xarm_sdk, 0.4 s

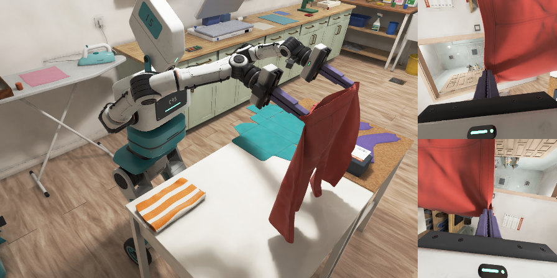R 724 -92 680, 95 -17 -25, 24 -4 97, 3. L 778 202 679, 95 -17 -25, -25 4 -97, 3. Base. Camera 903 -832 1099, -45 67 -59, 82 58 3
right.set_servo_cartesian([724.5, -91.8, 679.7, 104.3, 0.0, 79.7])
right.set_gripper_position(19)
left.set_servo_cartesian([777.8, 202.5, 678.6, -104.4, -0.2, -100.4])
left.set_gripper_position(17)
base.move(0.0, 0.0, 0.0)

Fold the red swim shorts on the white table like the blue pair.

right.set_servo_cartesian([775.4, -100.4, 655.6, 97.6, -0.2, 79.7])
right.set_gripper_position(18)
left.set_servo_cartesian([829.0, 194.3, 654.6, -97.7, -0.1, -100.4])
left.set_gripper_position(19)
base.move(0.0, -0.2, 0.0)
